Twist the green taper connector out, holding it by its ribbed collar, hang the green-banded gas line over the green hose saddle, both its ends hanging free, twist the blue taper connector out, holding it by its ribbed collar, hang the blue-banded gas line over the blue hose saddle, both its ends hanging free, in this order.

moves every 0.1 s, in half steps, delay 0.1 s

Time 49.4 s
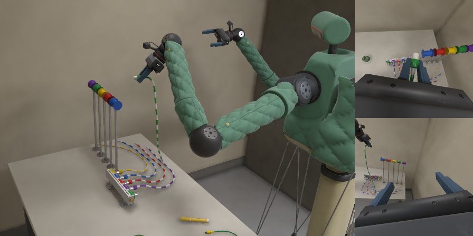C525 R550617804408507460461456581110e688703815 L463631635436576486478499598018e535651539

L502448504
L502448504500502500500
L504456502500502500500
L504464500
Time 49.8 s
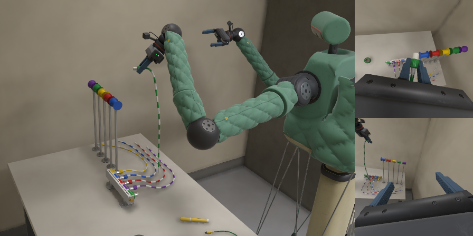C525 R550617804408507460461456581110e688703815 L462619636436576488480499598018e532643542

hold
L504492498
hold
hold
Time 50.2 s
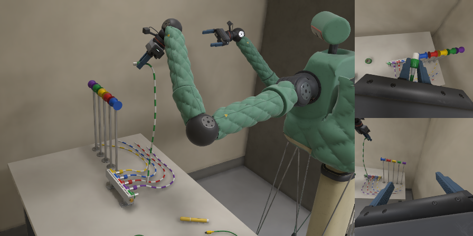C525 R550617804408507460461456581110e688703815 L462617636436576488481500598018e532642542

hold
hold
L506494502
hold
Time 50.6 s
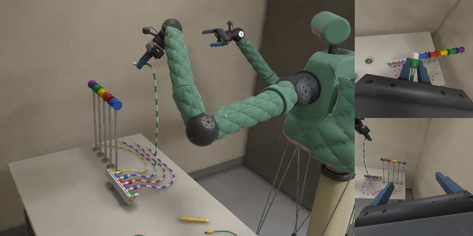C525 R550617804408507460461456581110e688703815 L462617636436576488481500598018e532642542

L506496500
hold
hold
hold
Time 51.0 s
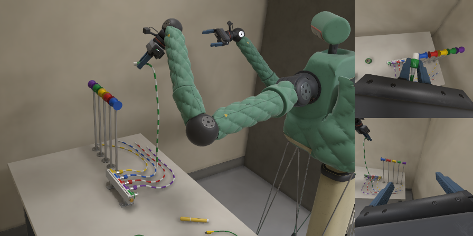C525 R550617804408507460461456581110e688703815 L463617636436576488481500598018e532642542

hold
hold
hold
hold
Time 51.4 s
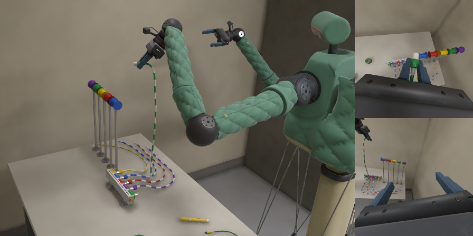C525 R550617804408507460461456581110e688703815 L463617636436576488481500598018e532642542

hold
hold
hold
hold
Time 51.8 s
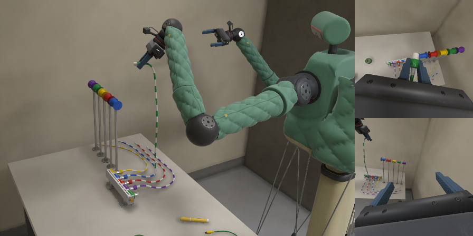C525 R550617804408507460461456581110e688703815 L463617636436576488481500598018e532642542

hold
hold
hold
hold
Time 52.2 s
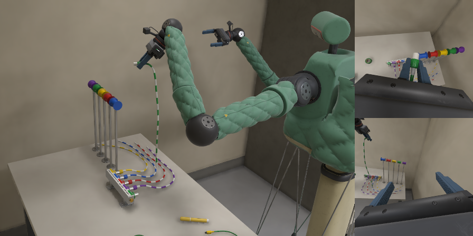C525 R550617804408507460461456581110e688703815 L463617636436576488481500598018e532642542

L504486500
L504476500
L498462496
L489452491
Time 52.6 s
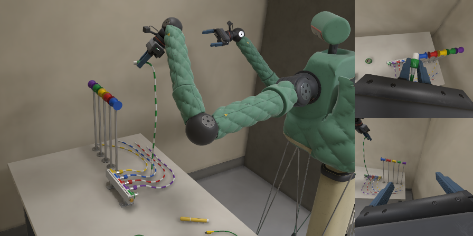C525 R550617804408507460461456581110e688703815 L463615636436576488481500598018e531641542

L475442479
L460442470
L444442461
L433446458
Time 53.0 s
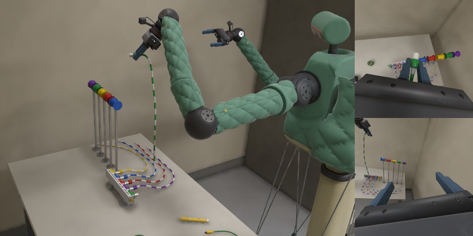C525 R550617804408507460461456581110e688703815 L456603631437576488481500598018e530634544

L428458462
L422470469
L415482479
L409492485
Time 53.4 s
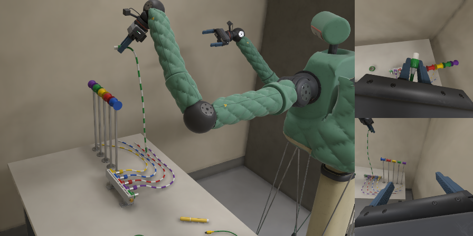C525 R550617804408507460461456581110e688703815 L439596624437577488481499598018e529628545

L404494496
L402496506
L407494522e480424541
L416496539e475424554
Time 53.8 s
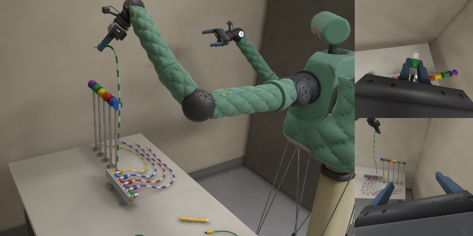C525 R550617804408507460461456581110e688703815 L421596624437577488481500598018e527619548

L424496561498502502500
L434496576
L439494590500500504500
L442496598500500504500
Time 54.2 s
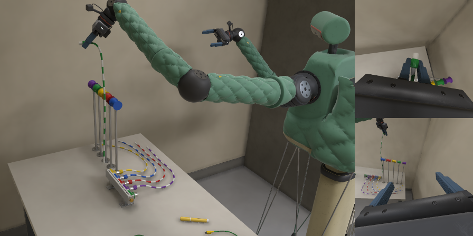C525 R550617804408507460461456581110e688703815 L403596636437576487481501598018e522600563

L444502600e467432612
L444506598e467446618
L446514593e467458620
L451514587500500504500e469468618
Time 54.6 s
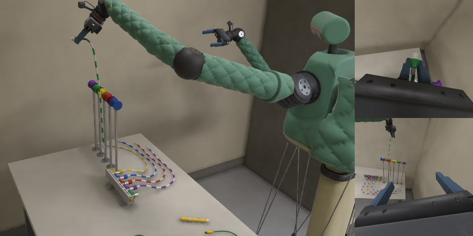C525 R550617804408507460461456581110e688703815 L391597654436576487481501598018e517590578

L457518579
L462518572
L470518562
L477518555
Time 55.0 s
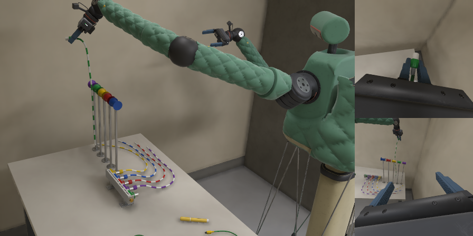C525 R550617804408507460461456581110e688703815 L380602672435575487481500598018e512584600

L491518551
L505518550
L523516545
L535512542
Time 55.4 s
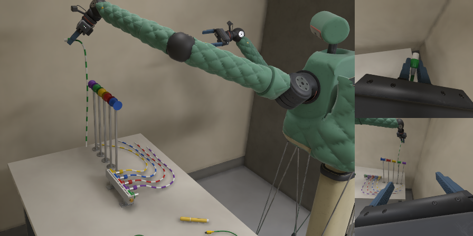C525 R550617804408507460461456581110e688703815 L377606682435574487481500598018e511584607

L544508535500502498500
L548504531
L550500529502500498500
L552498531e493504522
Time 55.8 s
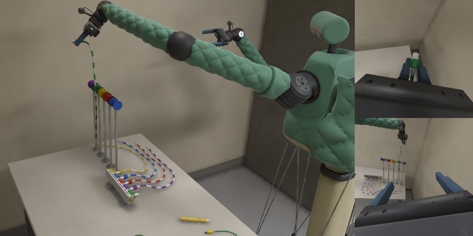C525 R550617804408507460461456581110e688703815 L384608689435575487481500598018e512583606

L550496529500500496500
L548498527500500496500
L544496525
L541496522
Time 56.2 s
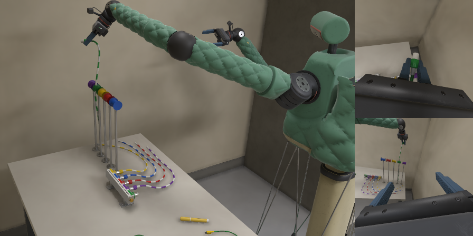C525 R550617804409507460461456581110e688703815 L393609695436576488481500598018e512582605

L531494514
L521496509
hold
L506496502500500498500
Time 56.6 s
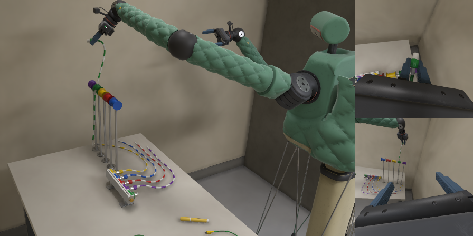C525 R550617804408507460461456581110e688703815 L399609699436576488481500598018e513581605

hold
hold
hold
hold
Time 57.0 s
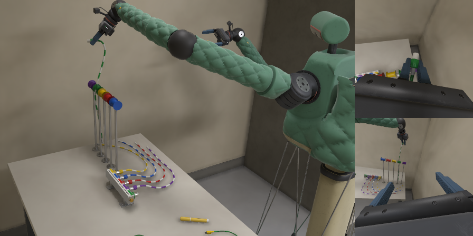C525 R550617804409507460461456581110e688703815 L399609699437577488481500598018e513581605

hold
hold
hold
hold
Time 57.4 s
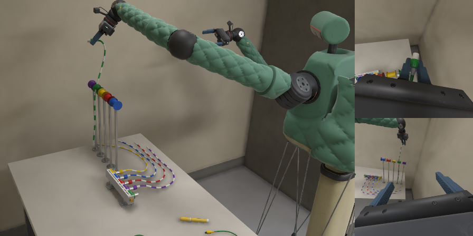C525 R550617804408507460461456581110e688703815 L399609699437577488481500598018e513581605

hold
hold
hold
hold
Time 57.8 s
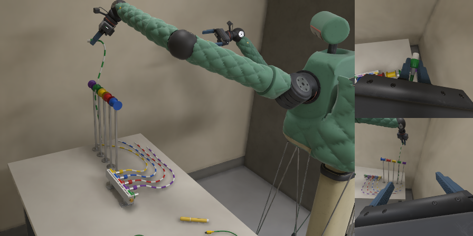C525 R550617804408507460461456581110e688703815 L399609699437577488481500598018e513581605

hold
hold
hold
L512500501502498502500
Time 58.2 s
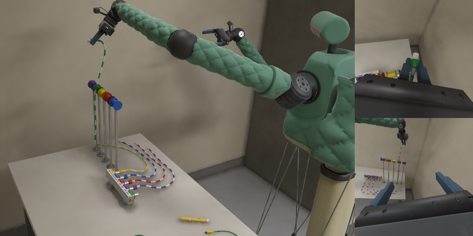C525 R550617804408507460461456581110e688703815 L399609699437577488481500598018e513581605

L520504503504494502500
L534512504510488501500
L549518507514482501500
L563530510518476503500e494520496
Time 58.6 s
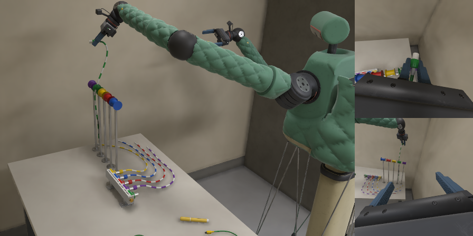C525 R550617804409507460461456581110e688703815 L404611700437576488475495597018e513582602

L573536512520472505500
L575546512524470505500
L575550510524470505500
L571558508524470503500
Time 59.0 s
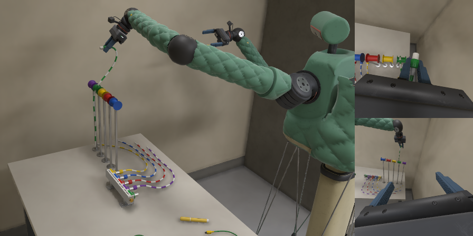C525 R550617804409507460461456581110e688703815 L417620702436576487458479588018e513586596

L569562508524468503500
L564568504524468505500e488530503
L560570504524470505500e488534503
L554576501524468505500e488534503
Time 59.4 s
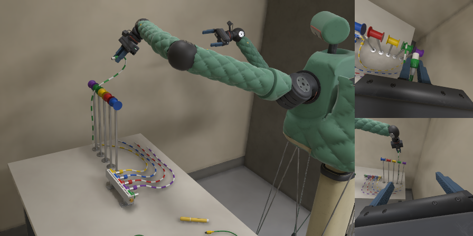C525 R550617804409507460461456581110e688703815 L430634704437576486441464572018e512592592

L550574501524468505500e493514510
L546578497524468505500e495502514
L542578495524470505500
L536580494524470505500
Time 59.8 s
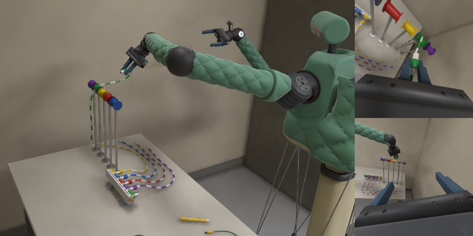C525 R549617804409507460461456581110e688703815 L439648704437576485430452553018e512594590

L530582492524470505500e493506518
L523582491524470505500e493504520
L521582491524470505500e493498524
L515582491524470505500e492498531
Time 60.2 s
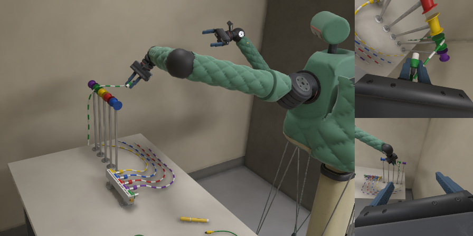C525 R550617804408507460461456581110e688703815 L445668702437577485423442525018e511597590

L514580495524468507500e491492543
L510578495524468507500e489494547
L504578496524470505500e489492553
L498578494524470505500e489494553
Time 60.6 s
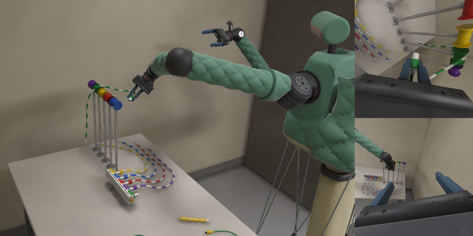C525 R550617804408507460461456581110e688703815 L446683702437576484423437500018e510596594

L494572494524470507500e489496555
L489574491524468507500e488502559
L483572489524470507500e488502561
L479568489524470507500e488506561
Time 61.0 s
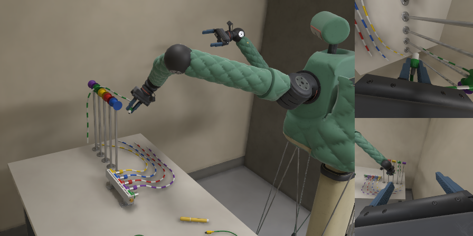C525 R550617804408507460461456581110e688703815 L444702700438577484430436469018e508595603

L475564491524470507500e488506565
L467562490524470505500e488512565
L463554492524470505500e485526557
L459552488524470507500e488522561
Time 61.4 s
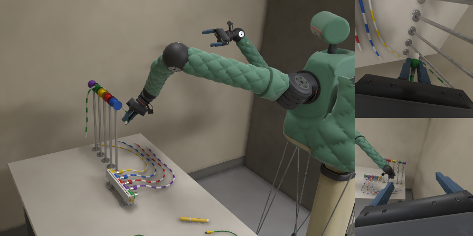C525 R550617804408507460461456581110e688703815 L437716698438577484442441444018e506596612

L455548489524470507500e488526559
L451542489524470507500e489526557
L451538487524470507500e489528559
L455530489520474507500e491526553
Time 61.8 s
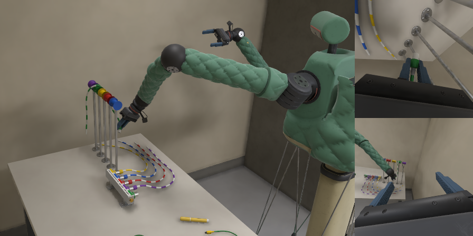C525 R550617804408507460461456581110e688703815 L429725696439577483456449426018e505599618

L463522490516480505500
L475514491512486503500
L486506495508490504500
hold
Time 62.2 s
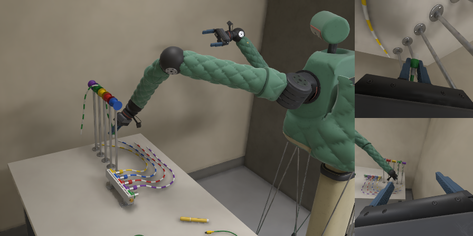C525 R550617804408507460461456581110e688703815 L420731694439577483471458414018e504603622

L502496498
hold
hold
hold
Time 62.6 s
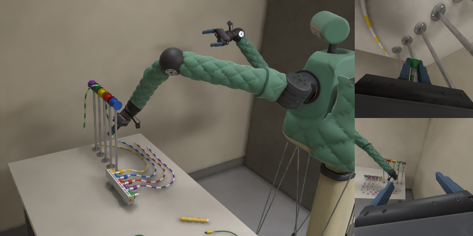C525 R550617804408507460461456581110e688703815 L420732694438577483473459413018e504603622

hold
L502496498
hold
hold
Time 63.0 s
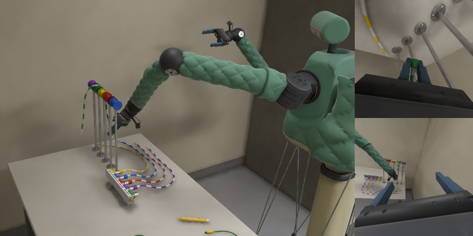C525 R550617804409507460461456581110e688703815 L419732694438577483472459413018e504603622

hold
hold
hold
hold
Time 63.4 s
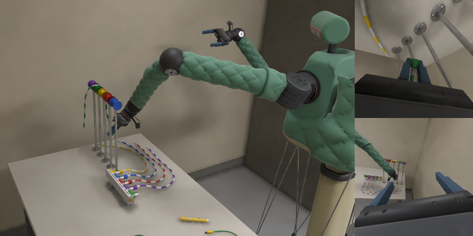C525 R550617804408507460461456581110e688703815 L419732694438577483472459413018e504603622

hold
hold
hold
hold
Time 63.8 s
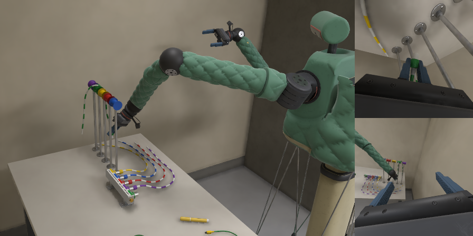C525 R550617804408507460461456581110e688703815 L419732694438577483472459413018e504603622

hold
hold
hold
hold
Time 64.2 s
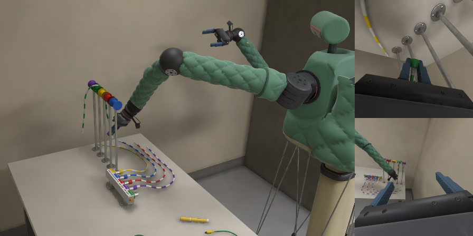C525 R550617804408507460461456581110e688703815 L419732694438577483472459413018e504603622

L502494500500500500519
hold
hold
L504496498
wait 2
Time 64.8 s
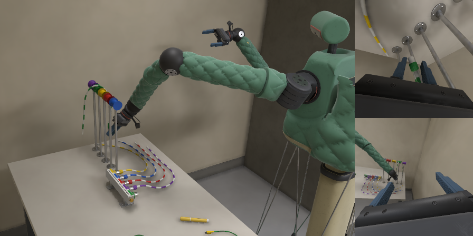C525 R550617804408507460461456581110e688703815 L419732694438577483472459413037e504603622

L506490500
L514480501498504498500
L528466504494508496500
L549448507490512493500
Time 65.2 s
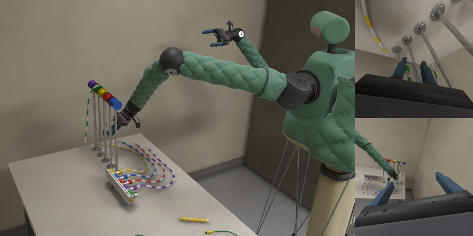C525 R550617804409507460461456581110e688703815 L420731694439577483471459414037e504602621

L558444505483518489500
L560456492479524485500
L557476483477528483500
L549492477477528483500
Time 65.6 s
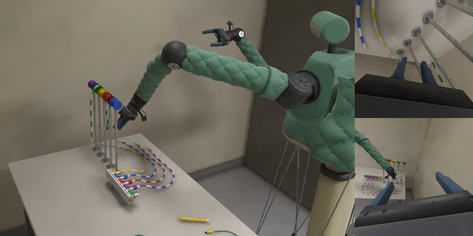C525 R550617804409507460461456581110e688703815 L431722695442580483458453423037e506594617

L547500475475528483500
L544504471475528483500
L542504471477528483500
L544504471477528481500
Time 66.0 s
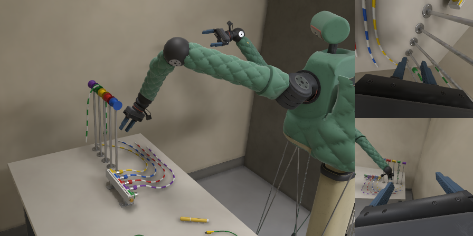C525 R549617804409507460461456581110e688703815 L440722690448583480438447442037e508590614

L544504471477528483500
L542504469475528483500
L538506466475528483500
L534506466477528483500
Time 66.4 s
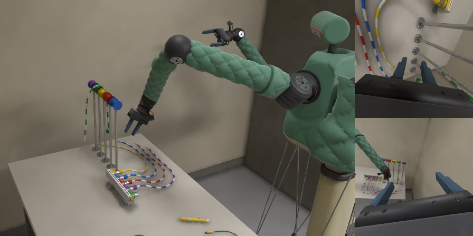C525 R550617804408507460461456581110e688703815 L448724684454585476422448465037e509587612

L532506464477528483500
L530506464477528483500
L528508462475528481500
L522508461475528483500
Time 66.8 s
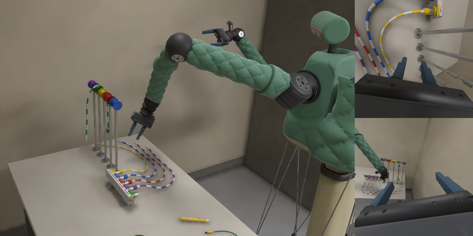C525 R550617804409507460461456581110e688703815 L454726677459586471411455491037e510585611

L519508457477528483500
L517508455477528483500
L513510453477528483500
L511510453475528483500
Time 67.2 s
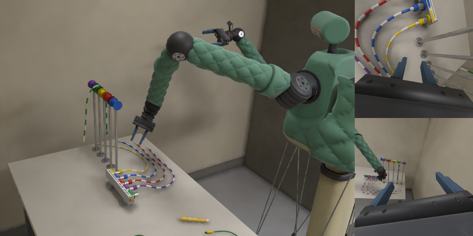C525 R550617804408507460461456581110e688703815 L458728669463586465407466516037e511584611

L509512451475528483500
L505510452475528483500
L503512448475530483500
L499510448477530483500
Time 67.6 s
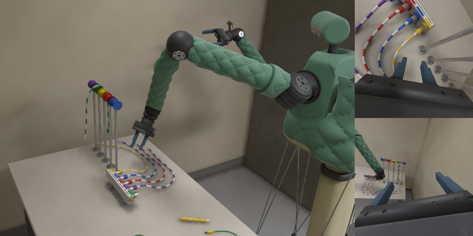C525 R550617804408507460461456581110e688703815 L459732659465583457410482539037e511584612

L499512446477528483500e494510526
L497512446477528483500
L497512446475528483500
L495512446475528483500
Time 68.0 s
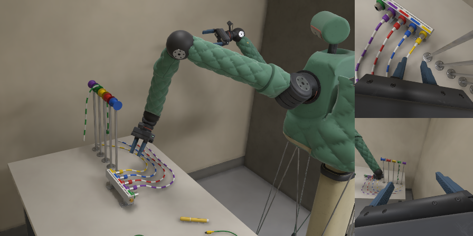C525 R550617804408507460461456581110e688703815 L458735647466580450421504561037e510584614

L495512448477528483500
L497514446477528483500
L497512448477528483500
L495510450479526485500
